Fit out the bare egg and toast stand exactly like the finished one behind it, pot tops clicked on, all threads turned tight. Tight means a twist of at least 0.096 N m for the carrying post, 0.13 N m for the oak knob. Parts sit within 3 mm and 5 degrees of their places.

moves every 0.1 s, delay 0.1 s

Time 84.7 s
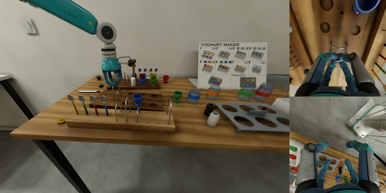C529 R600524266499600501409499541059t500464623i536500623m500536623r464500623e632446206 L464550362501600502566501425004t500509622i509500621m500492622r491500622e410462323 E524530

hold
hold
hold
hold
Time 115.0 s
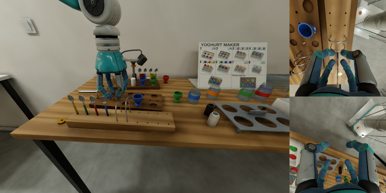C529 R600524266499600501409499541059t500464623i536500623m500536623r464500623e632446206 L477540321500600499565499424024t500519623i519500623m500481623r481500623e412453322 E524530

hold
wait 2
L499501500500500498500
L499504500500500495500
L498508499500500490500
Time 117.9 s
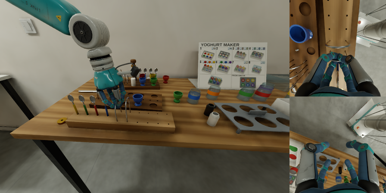C529 R600524266499600501409499541059t500464623i536500623m500536623r464500623e632446206 L476550322517599499563488424000t500504624i507500623m500495624r494500623e404461321 E524530

L500493499
L500490499
L500488499
L500488499500500505500
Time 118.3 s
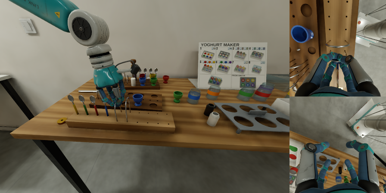C529 R600524266499600501409499541059t500464623i536500623m500536623r464500623e632446206 L477548321517599499563488424000t500503623i506500623m500495624r495500623e404460321 E524530

L500489500501500509500
L501490500501500511500e521488505
L501490499501499511500e522489505
L501489499501500507500
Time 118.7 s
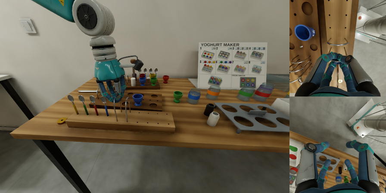C529 R600524266499600501409499541059t500464623i536500623m500536623r464500623e632446206 L477544321506600499564495424000t500503623i506500623m500495624r495500623e409455322 E524530

L500487500
L499481500
L498472501
L494463507500501500500
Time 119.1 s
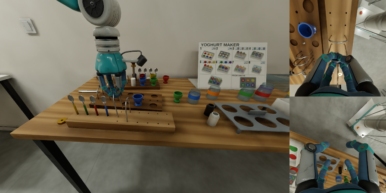C529 R600524266499600501409499541059t500464623i536500623m500536623r464500623e632446206 L477537322500600500564500424000t500503623i506500623m500495624r495500623e410451321 E524530

L489458514
L483462523500501500500
L478470531499502500500
L473480538499502501500
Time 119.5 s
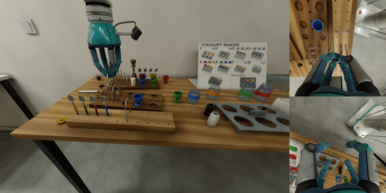C529 R600524266499600501409499541059t500464623i536500623m500536623r464500623e632446206 L472522328501600500563500423000t500503623i506500623m500495624r495500623e404446317 E524530

L470488542500502501500e485499492
L469496543500502500500e489503495
L469502543e492507498
L471511541500501500500e497510502
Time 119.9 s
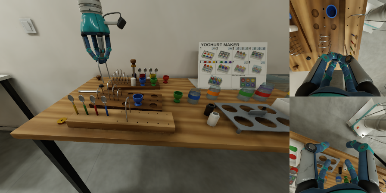C529 R600524266499600501409499541059t500464623i536500623m500536623r464500623e632446206 L460517346500600500561500421000t500503623i506500623m500495624r494500623e397445314 E524530

L474519536500502500500
L481527526
L488531517501501500500
L494531508
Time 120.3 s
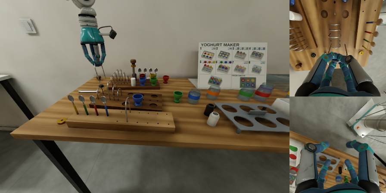C529 R600524266499600501409499541059t500464623i536500623m500536623r464500623e632446206 L449525362500600499560499420000t500503623i506500623m500495624r494500623e397451316 E524530

L498528502
L500526499
L500524499
L500518500
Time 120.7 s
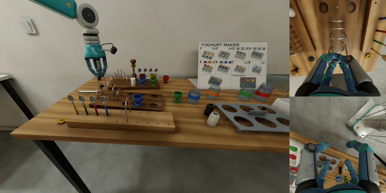C529 R600524266499600501409499541059t500464623i536500623m500536623r464500623e632446206 L448539364500600500559500419000t500503623i506500623m500495624r494500623e399457318 E524530

L499511500
L499504499
hold
L500499499
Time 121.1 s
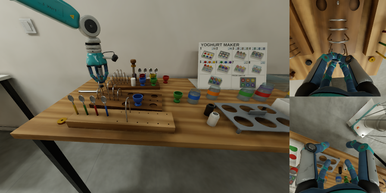C529 R600524266499600501409499541059t500464623i536500623m500536623r464500623e632446206 L448545364500600500559500419000t500503623i506500623m500495624r494500623e399460319 E524530

hold
hold
hold
hold
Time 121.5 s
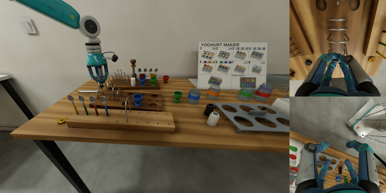C529 R600524266499600501409499541059t500464623i536500623m500536623r464500623e632446206 L448545364500600500559500419000t500503623i506500623m500495624r494500623e399460319 E524530

L499499499501499500500
L498500498501498500500
L497500498501498500500
L497500498501498500500
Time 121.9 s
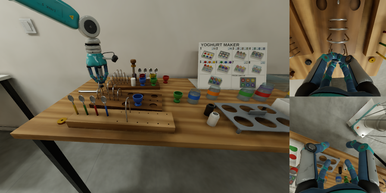C529 R600524266499600501409499541059t500464623i536500623m500536623r464500623e632446206 L447545364500600501560500420000t500503623i506500623m500495624r494500623e399460319 E524530

L498500499501498500500
L499500499
L500501499
hold
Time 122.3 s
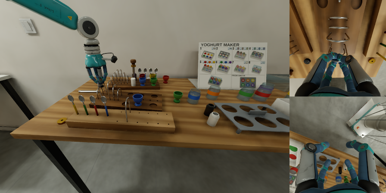C529 R600524266499600501409499541059t500464623i536500623m500536623r464500623e632446206 L447546364500600502562501422000t500503623i506500623m500495624r494500623e398460318 E524530

L500500500
hold
L499499499
hold
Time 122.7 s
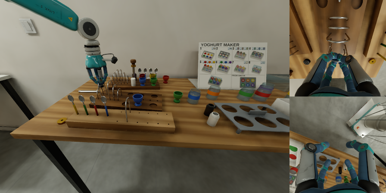C529 R600524266499600501409499541059t500464623i536500623m500536623r464500623e632446206 L447547364500600502562501422000t500503623i506500623m500495624r494500623e399460319 E524530

hold
hold
hold
hold
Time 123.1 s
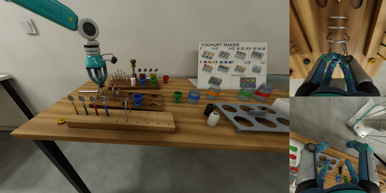C529 R600524266499600501409499541059t500464623i536500623m500536623r464500623e632446206 L447547364500600502562501422000t500503623i506500623m500495624r494500623e398460318 E524530

L499499500
hold
L499499500
L499499500
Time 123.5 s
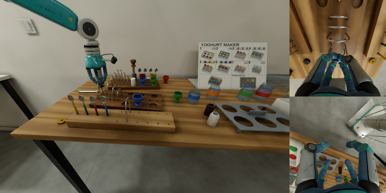C529 R600524266499600501409499541059t500464623i536500623m500536623r464500623e632446206 L446547364500600502562501422000t500503623i506500623m500495624r494500623e398461318 E524530

hold
hold
hold
hold
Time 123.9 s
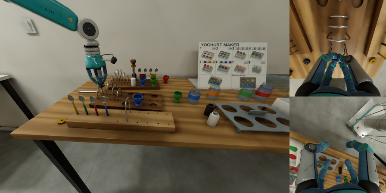C529 R600524266499600501409499541059t500464623i536500623m500536623r464500623e632446206 L446547364500600502562501422000t500503623i506500623m500495624r494500623e398461318 E524530

hold
hold
L499498500
hold
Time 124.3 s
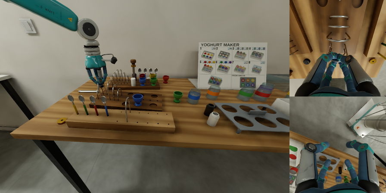C529 R600524266499600501409499541059t500464623i536500623m500536623r464500623e632446206 L446547364500600502562501422000t500503623i506500623m500495624r494500623e398461318 E524530

hold
hold
hold
hold
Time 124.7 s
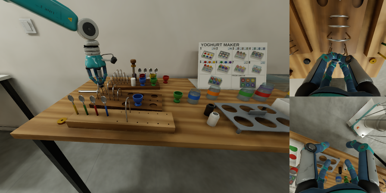C529 R600524266499600501409499541059t500464623i536500623m500536623r464500623e632446206 L446547364500600502562501422000t500503623i506500623m500495624r494500623e398461318 E524530

hold
hold
L499499500500499500500
hold
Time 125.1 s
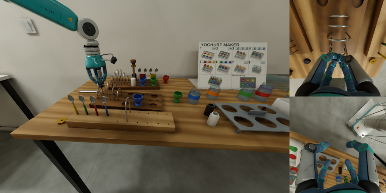C529 R600524266499600501409499541059t500464623i536500623m500536623r464500623e632446206 L446547364500600502562501422000t500503623i506500623m500495624r494500623e398461318 E524530

L500500499
L500500499
L500501499
hold
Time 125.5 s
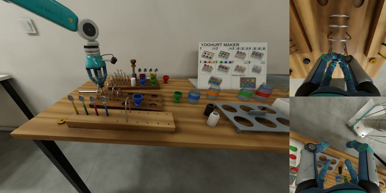C529 R600524266499600501409499541059t500464623i536500623m500536623r464500623e632446206 L446547364500600502563501422000t500503623i506500623m500495624r494500623e398461318 E524530

L499500499
L499500500
L500500500
hold
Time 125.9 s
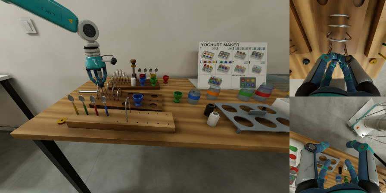C529 R600524266499600501409499541059t500464623i536500623m500536623r464500623e632446206 L446548364500600502563501422000t500503623i506500623m500495624r494500623e398461319 E524530

L500499499
hold
hold
hold
L503500498e503498501
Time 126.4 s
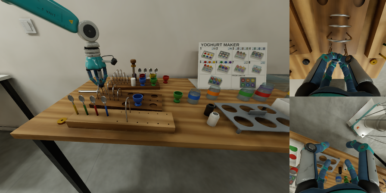C529 R600524266499600501409499541059t500464623i536500623m500536623r464500623e632446206 L446548364500600502563501422000t500503623i506500623m500495624r494500623e399461319 E524530

L505501497e505498502
L505502497
L504502498t500475481i467500471m500535469r532500471
Lt500483486i475500480m500526478r524500480
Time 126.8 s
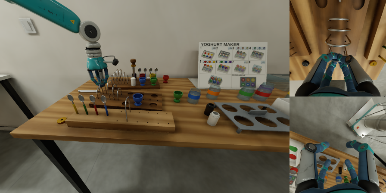C529 R600523266499600501409499541059t500464623i536500623m500536623r464500623e632446206 L448549363500600502563501422000t500503623i506500623m500495624r494500623e400460319 E524530

Lt500500496i493500494m500507493r506500494
Lt500512501i507500500m500491499r492500500
Lt500511500i509500500m500490500r491500500
Lt500509501m500491501r492500501
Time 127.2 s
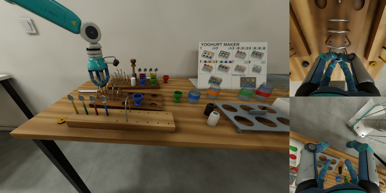C529 R600523266499600501409499541059t500464623i536500623m500536623r464500623e632446206 L448549363500600502563501422004t500509623i509500622m500492622r491500622e400461319 E524530

hold
hold
hold
hold
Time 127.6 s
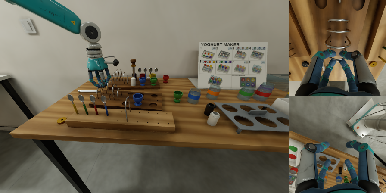C529 R600523266499600501409499541059t500464623i536500623m500536623r464500623e632446206 L448549363500600502563501422017t500516623i516500623m500485623r485500623e400461319 E524530

hold
hold
L500493499
L500486498t500503500i503500500m500497500r497500500
L501476497
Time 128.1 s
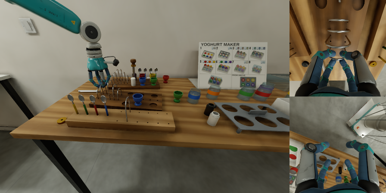C529 R600523266499600501409499541059t500464623i536500623m500536623r464500623e632446206 L448548363500600502563501422018t500516623i516500623m500484623r485500623e400460319 E524530

L504468494
L512466485
L521471475
L528479468
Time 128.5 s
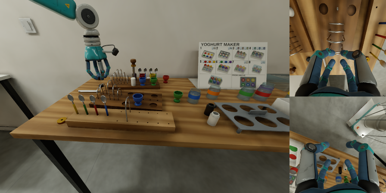C529 R600523266499600501409499541059t500464623i536500623m500536623r464500623e632446206 L451537360500600502563501422023t500518623i519500623m500482623r482500623e398455317 E524530

L532487464500499500500
L534493462e515491505
L534496461e520493507
L534498461499500500500e522495508
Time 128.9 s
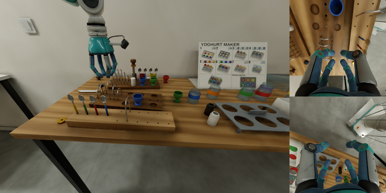C529 R600523266499600501409499541059t500464623i536500623m500536623r464500623e632446206 L464531345500600502564501423023t500518623i519500623m500482623r482500623e401450318 E524530

L534500462499499500500
L533501464
L530503466
L522505474
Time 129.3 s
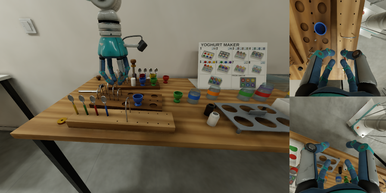C529 R600524266499600501409499541059t500464623i536500623m500536623r464500623e632446206 L479531329500600501564501423023t500518623i519500623m500482623r482500623e412449321 E524530

L514507483
L507509491
L502509497
L500505499
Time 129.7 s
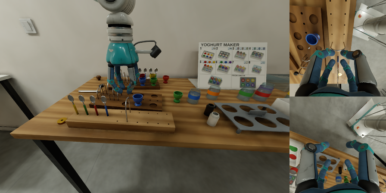C529 R600524266499600501409499541059t500464623i536500623m500536623r464500623e632446206 L486535320500600500564500423023t500518623i519500623m500482623r482500623e419451324 E524530

L499501499
hold
hold
hold
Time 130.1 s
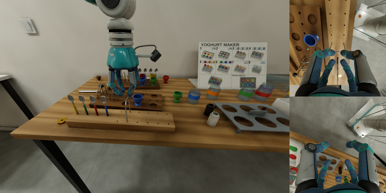C529 R600524266499600501409499541059t500464623i536500623m500536623r464500623e632446206 L486536320500600500564500423023t500518623i519500623m500482623r482500623e420452324 E524530

L500503500
L500508500500499500500
L499513500e504506502
L499517500e505506502
L500515499e505507502
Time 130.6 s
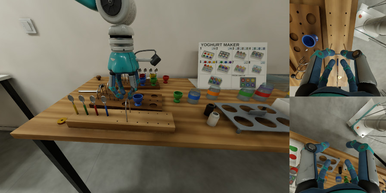C529 R600524266499600501409499541059t500464623i536500623m500536623r464500623e632446206 L486540321500600500565500424023t500518623i519500623m500482623r482500623e421454324 E524530

L500510499e502508502
Le500504501
hold
L500499500
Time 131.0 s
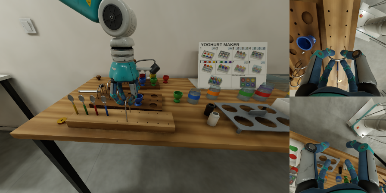C529 R600523266499600501409499541059t500464623i536500623m500536623r464500623e632446206 L486545320500600500565500424023t500518623i519500623m500482623r482500623e422456325 E524530

Lt500496500i496500500m500505500r504500500
Lt500495500i495500500r505500500
Lt500495500m500506500r505500500
Lt500495500i495500500m500506500r505500500
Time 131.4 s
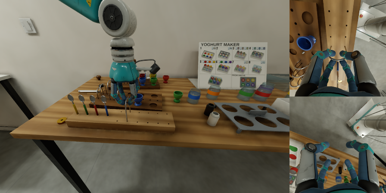C529 R600524266499600501409499541059t500464623i536500623m500536623r464500623e632446206 L486545321500600500565500424016t500515623i516500623m500485624r485500623e422456325 E524530

Lt500495500i495500500m500506500r505500500
Lt500495500i495500500m500506500r505500500
Lt500495500i495500500m500506500r506500500
Lt500495500i495500500m500506500r506500500
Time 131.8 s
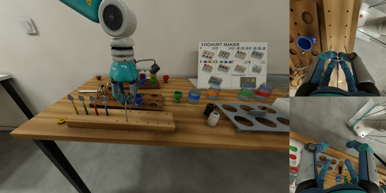C529 R600524266499600501409499541059t500464623i536500623m500536623r464500623e632446206 L486545321500600500565500424005t500509623i511500623m500491624r490500623e422456325 E524530

Lt500495500i494500500m500506499r506500500
Lt500495500i494500500r506500499
Lt500493496i489500495m500512494r512500494
Lt500482489i476500484m500525483r526500483
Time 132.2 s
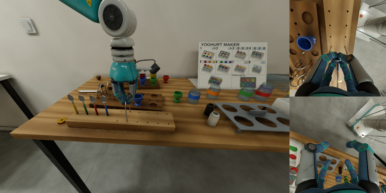C529 R600524266499600501409499541059t500464623i536500623m500536623r464500623e632446206 L486545321500600500565500424000t500507625i508500625m500493625r492500625e422456325 E524530

Lt500480486i472500479m500528479r529500479
Lt500473479i464500467m500542468r537500466
Lr536500467
L500498499m500542468
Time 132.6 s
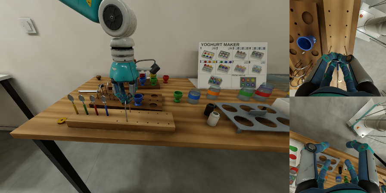C529 R600524266499600501409499541059t500464623i536500623m500536623r464500623e632446206 L486545321500600500565500424000t500504623i506500624m500495626r495500624e422456325 E524530

L500495499m500543465
L500490499m500543463
L499483499
L499479499
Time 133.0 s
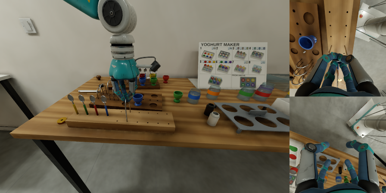C529 R600524266499600501409499541059t500464623i536500623m500536623r464500623e632446206 L486543321500600500565500424000t500504623i506500624m500496627r495500624e422455325 E524530

L499476500
L497476502
L491476510500501500500
L484476519499502500500
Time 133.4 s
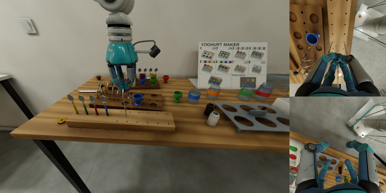C529 R600524266499600501409499541059t500464623i536500623m500536623r464500623e632446206 L485533322500600500565500424000t500504623i506500624m500496627r495500624e419451323 E524530

L477477528
L472479534500502500500e475492490
L470480537500502500500
L469480538500502500500
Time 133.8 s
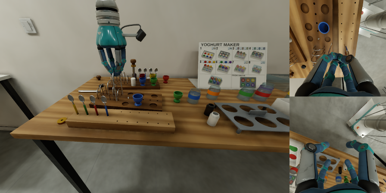C529 R600524266499600501409499541059t500464623i536500623m500536623r464500623e632446206 L475524335500600500563500422000t500504623i506500624m500496627r495500624e409447320 E524530

L469481538500502500500
L469482538500502500500
L472483535500502500500
L475486532
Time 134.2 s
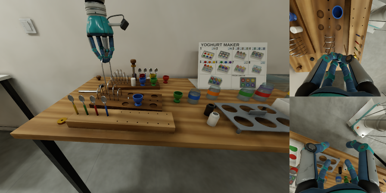C529 R600524266499600501409499541059t500464623i536500623m500536623r464500623e632446206 L461516352501600500560499420000t500504623i506500624m500496627r495500624e401447316 E524530

L480494525500501500500
L485503518
L491513510500501501500
L497520504e503506503
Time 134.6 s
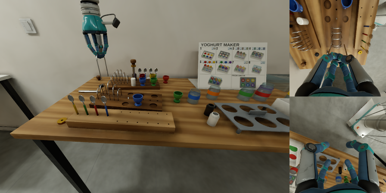C529 R600524266499600501409499541059t500464623i536500623m500536623r464500623e632446206 L454516362501600499559499419000t500504623i506500624m500496627r495500624e399448316 E524530

L499524501501500500500e503506503
L500524500
L500525499
L500525499
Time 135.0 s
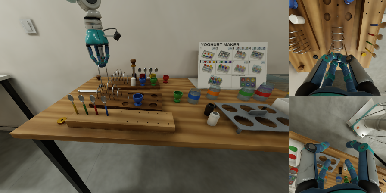C529 R600523266499600501409499541059t500464623i536500623m500536623r464500623e632446206 L453526363500600500559500419000t500504623i506500624m500496627r495500624e400451317 E524530

L500524499
L500523499
L499517499
L499510499
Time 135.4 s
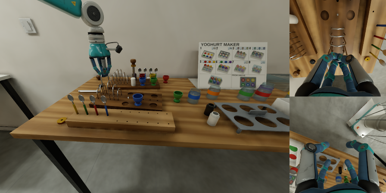C529 R600523266499600501409499541059t500464623i536500623m500536623r464500623e632446206 L453537363500600500559500419000t500504623i506500624m500496627r495500624e401456319 E524530

L500504499
hold
hold
hold
